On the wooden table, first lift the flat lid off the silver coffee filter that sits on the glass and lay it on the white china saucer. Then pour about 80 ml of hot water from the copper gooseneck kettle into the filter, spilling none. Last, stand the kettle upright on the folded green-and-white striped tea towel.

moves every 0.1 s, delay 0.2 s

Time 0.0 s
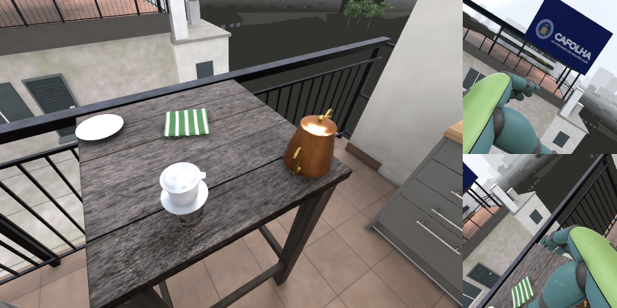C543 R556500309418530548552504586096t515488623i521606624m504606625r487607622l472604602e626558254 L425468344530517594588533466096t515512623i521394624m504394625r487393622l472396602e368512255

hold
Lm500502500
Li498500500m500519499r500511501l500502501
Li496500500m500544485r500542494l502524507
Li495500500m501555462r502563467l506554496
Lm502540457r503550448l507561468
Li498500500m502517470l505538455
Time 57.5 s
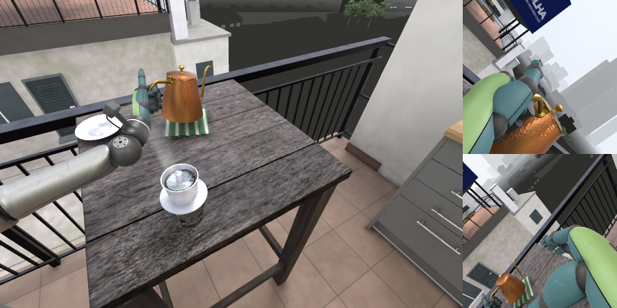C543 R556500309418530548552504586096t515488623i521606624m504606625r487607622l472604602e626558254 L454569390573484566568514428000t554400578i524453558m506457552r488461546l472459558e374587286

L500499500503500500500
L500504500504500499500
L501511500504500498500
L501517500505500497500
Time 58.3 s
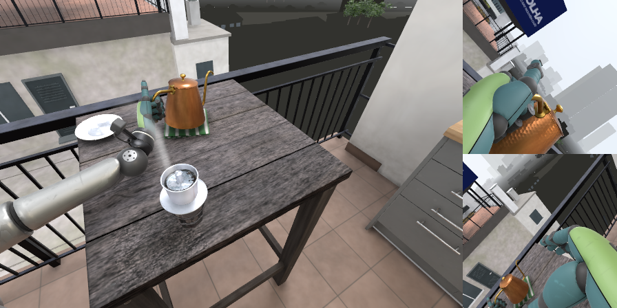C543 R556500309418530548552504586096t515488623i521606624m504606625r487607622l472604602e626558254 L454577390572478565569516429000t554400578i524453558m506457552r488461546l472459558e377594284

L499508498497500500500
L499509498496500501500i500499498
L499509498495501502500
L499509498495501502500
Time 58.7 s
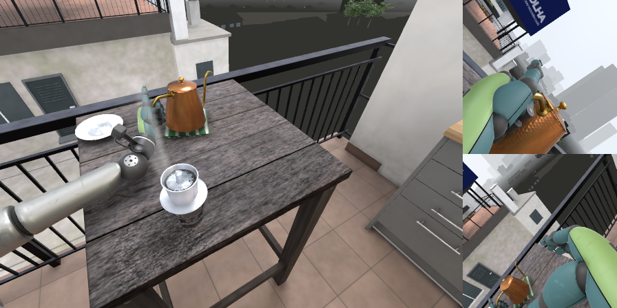C543 R556500309418530548552504586096t515488623i521606624m504606625r487607622l472604602e626558254 L453580389572479566569513429000t554400578i523453557m506457551r487461546l472459559e377596283

L499509498494500502500r500498499
L499507499494500503500
L498507499495500502500
L499506499497500501500r500499499
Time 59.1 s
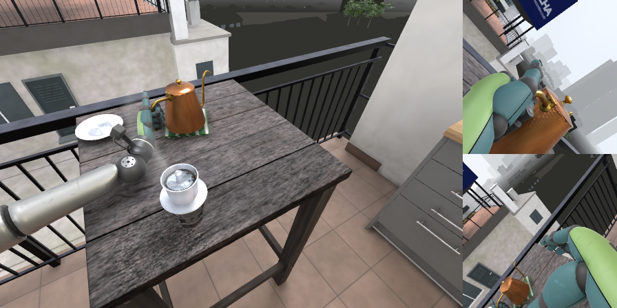C543 R556500309418530548552504586096t515488623i521606624m504606625r487607622l472604602e626558254 L453584389573485567568509428000t554400578i523454556m506457551r487459547l472459558e375593282

hold
Lr500499499
hold
hold
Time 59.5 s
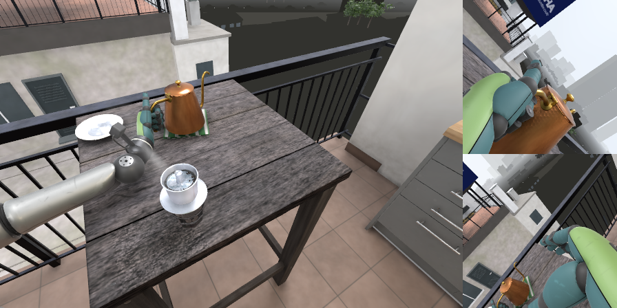C543 R555500314417530548551504586096t515488623i521606624m504606625r487607622l472604602e625558260 L452584393573488568569509428000t554400578i523454556m506457551r487459547l472459558e374591286

L499504500497500500500i500499499m500499500r500500499l500499499
L499504500496500500500t503501501i500501514m500501517r501503515l500498508
L500504500496500500500t507503501i499489537m499490543r501494539l498487523
L500504500497500500500t508503502i500471545m499459557r499466554l497476528
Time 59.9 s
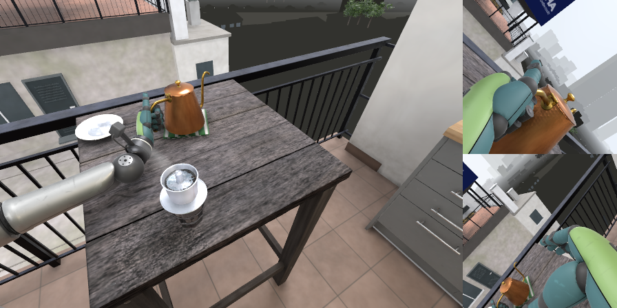C543 R556500309418530548552504586096t515488623i521606624m504606625r487607622l472604602e626558254 L453585389573489567568508427000t554400578i523454556m506458551r488459548l472459559e374591282

L500501500497500501500t507503501i500468532l497479521
L500501500497500501500m499473516
Li501489503m502488502r500489504l499492504
L500501500498500500500i501494501r500493502l499495502
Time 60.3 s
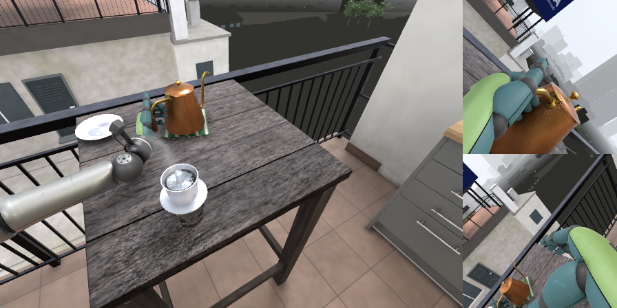C543 R556500309418530548552504586096t515488623i521606624m504606625r487607622l472604602e626558254 L453586389573493568568505427000t563404580i522428603m504423610r487431603l469437589e373589282

L500500500497500501500
L500500500497500501500
L500501500498500501500
L500501500498500500500
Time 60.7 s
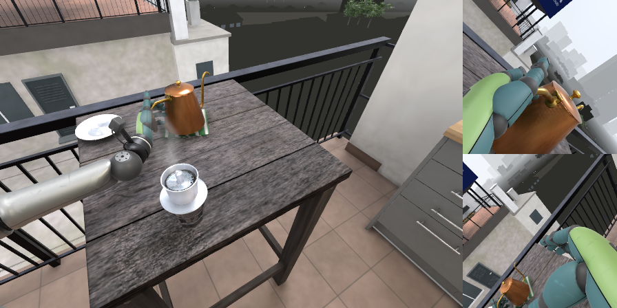C543 R556500309418530548552504586096t515488623i521606624m504606625r487607622l472604602e626558254 L453586389573496568568503427000t564404580i523420605m505416611r487422606l468432591e373587283

L500501500497500500500
L499501501497500501500
L493500502
L484499502
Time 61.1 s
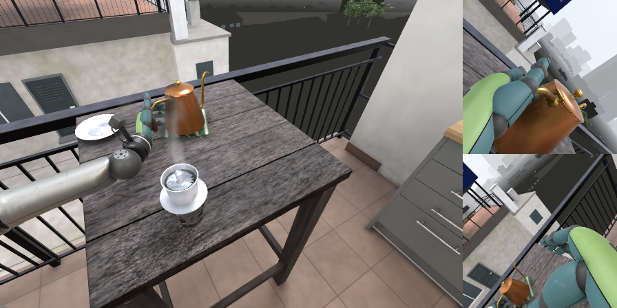C543 R556500309418530548552504586096t515488623i521606624m504606625r487607622l472604602e626558254 L453587389573499568568500427000t564404580i523420605m505416611r487422606l468432591e372585283

L473499502
L465497501
L458492499
L457486497
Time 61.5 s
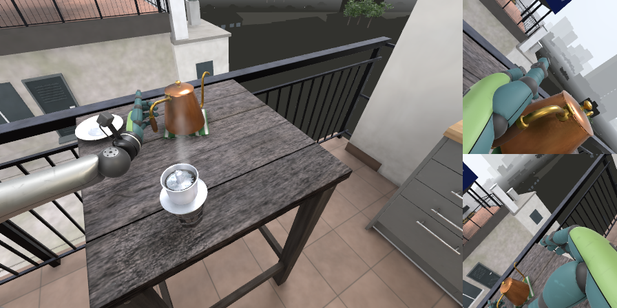C543 R556500309418530548552504586096t515488623i521606624m504606625r487607622l472604602e626558254 L444587390573500568568500427000t564404580i523420605m505416611r487422606l468432591e369579281

L460478497
L467473498e501424497
L476476499
L483483499
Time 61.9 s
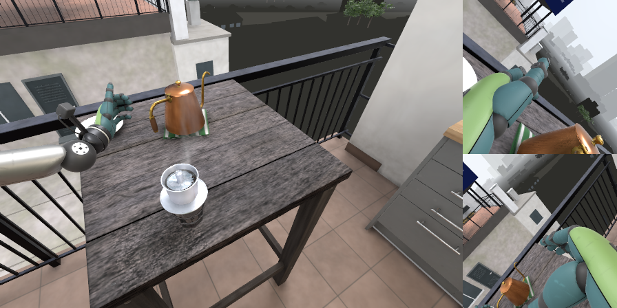C543 R556500309418530548552504586096t515488623i521606624m504606625r487607622l472604602e626558254 L427579389574500568568501426000t564404580i523420605m505416611r487422606l468432591e363552277

L491492500
hold
L500500500
hold
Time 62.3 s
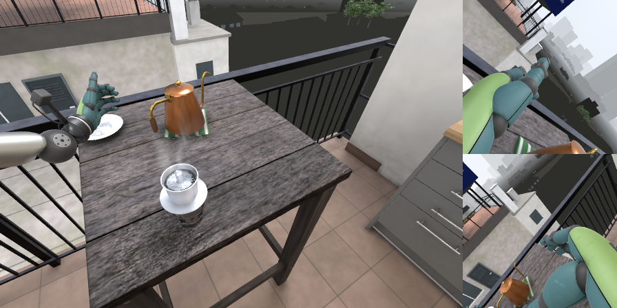C543 R556500309418530548552504586096t515488623i521606624m504606625r487607622l472604602e626558254 L421573388573500568568500427000t564404580i523420605m505416611r487422606l468432591e364536276

hold
hold
L501501500
L501502501
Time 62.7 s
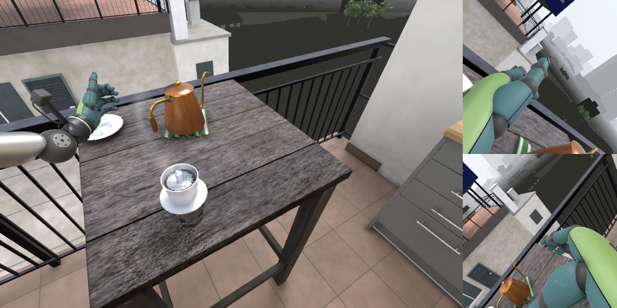C543 R556500309418530548552504586096t515488623i521606624m504606625r487607622l472604602e626558254 L421573388573500568568500427000t564404580i523420605m505416611r487422606l468432591e364536276

hold
hold
hold
hold
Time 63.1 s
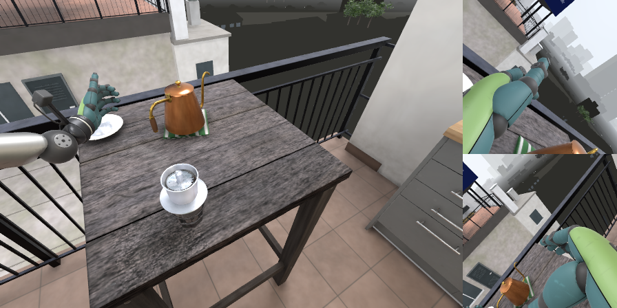C543 R556500309418530548552504586096t515488623i521606624m504606625r487607622l472604602e626558254 L421574388573500568568500427000t564404580i523420605m505416611r487422606l468432591e364537276

hold
hold
hold
hold
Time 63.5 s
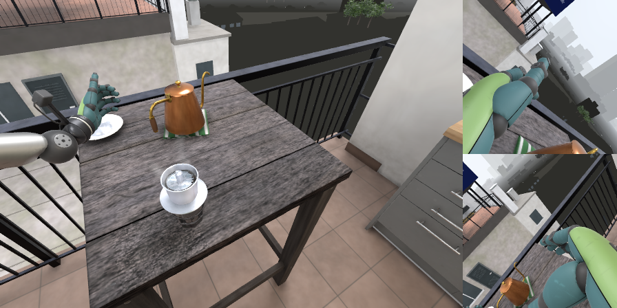C543 R556500309418530548552504586096t515488623i521606624m504606625r487607622l472604602e626558254 L421574388573500568568500427000t564404580i523420605m505416611r487422606l468432591e364537276

hold
hold
hold
hold
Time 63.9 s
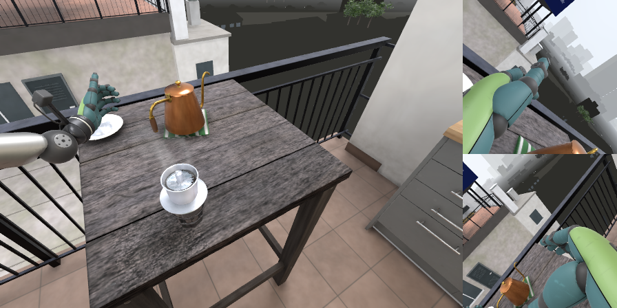C543 R556500309418530548552504586096t515488623i521606624m504606625r487607622l472604602e626558254 L421574388573500568568500427000t564404580i523420605m505416611r487422606l468432591e364537276

hold
hold
hold
hold
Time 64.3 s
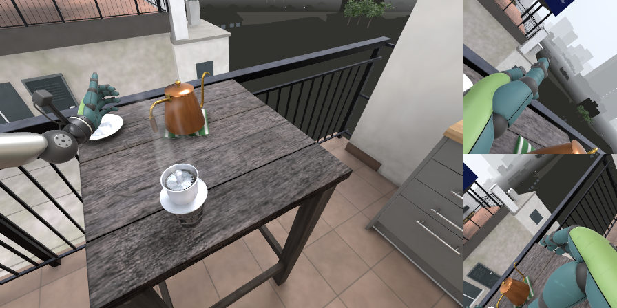C543 R556500309418530548552504586096t515488623i521606624m504606625r487607622l472604602e626558254 L421574388573500568568500427000t564404580i523420605m505416611r487422606l468432591e364537276

hold
hold
hold
hold
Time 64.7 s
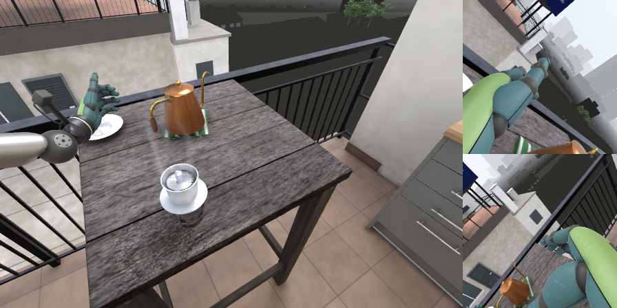C543 R556500309418530548552504586096t515488623i521606624m504606625r487607622l472604602e626558254 L421574388573500568568500427000t564404580i523420605m505416611r487422606l468432591e364537276

hold
hold
hold
hold
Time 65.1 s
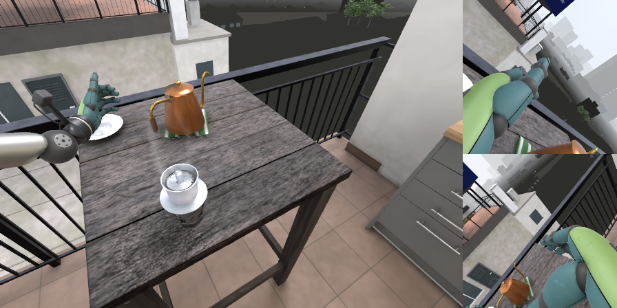C543 R556500309418530548552504586096t515488623i521606624m504606625r487607622l472604602e626558254 L421574388573500568568500427000t564404580i523420605m505416611r487422606l468432591e364537276

done
